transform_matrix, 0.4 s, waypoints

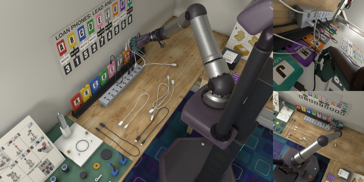R 729 -87 168, 97 12 -22, -17 95 -25, 1, tips 17 35 106, 19 57 108, 7 45 63, -10 43 56, -22 42 51. Base. Camera -175 811 1168, 45 -47 -76, -72 -69 0
matrix: -0.180 -0.172 0.968 0.729 -0.284 0.952 0.117 -0.087 -0.942 -0.254 -0.220 0.168; gripper: 0.001; thumb: 0.017 0.035 0.106; index: 0.019 0.057 0.108; middle: 0.007 0.045 0.063; ring: -0.010 0.043 0.056; little: -0.022 0.042 0.051
base: 0.000 0.000 0.000

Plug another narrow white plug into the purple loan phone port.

matrix: -0.050 -0.177 0.983 0.725 -0.143 0.975 0.168 -0.090 -0.988 -0.133 -0.074 0.168; gripper: 0.000; thumb: 0.020 0.054 0.095; index: 0.022 0.039 0.096; middle: 0.007 0.045 0.062; little: -0.021 0.041 0.051
